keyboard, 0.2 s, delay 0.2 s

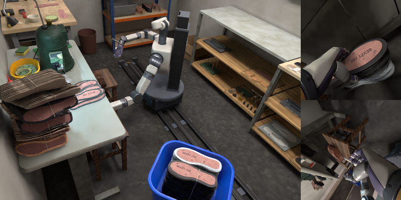R -287 1167 2068, -16 -31 -94, -17 94 -28, 47, tips 15 16 124, 21 78 125, 4 78 125, -13 78 122, -28 80 110. L -469 1506 1357, -26 96 -13, 85 29 44, 81, tips 15 -4 125, 21 -105 123, 4 -95 126, -13 -95 122, -28 -100 105. Base. Camera 1706, 4 65 76, 100 -6 0

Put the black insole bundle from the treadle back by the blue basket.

R> x1 L> d2 r7 w2 x15
